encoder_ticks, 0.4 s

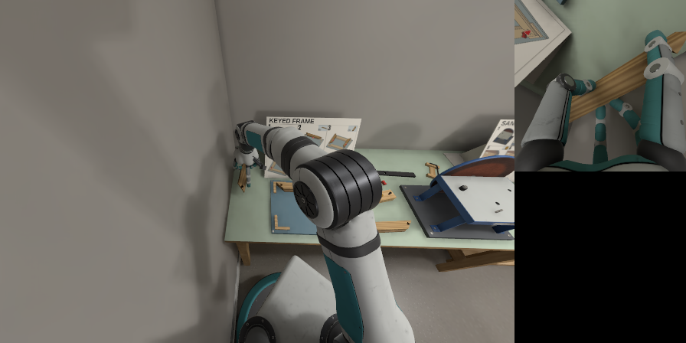R joints -62 40 81 0 47 -58, 373 602 87, 9 18 -98, -52 85 11, 33, tips 0 -25 146, 95 -31 143, 13 21 145, -14 20 145, -97 -32 142. Torso joints 617. Base. Camera 0 237 734, 47 37 -80, 62 -78 0
1337,2504,2967,2049,2587,1383,33,0,-25,146,95,-31,143,13,21,145,-14,20,145,-97,-32,142,617,0,0,2048

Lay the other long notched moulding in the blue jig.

1320,2277,3299,2066,2308,1491,18,0,-13,140,90,-29,144,10,13,141,-11,12,142,-100,-33,140,617,0,0,2048
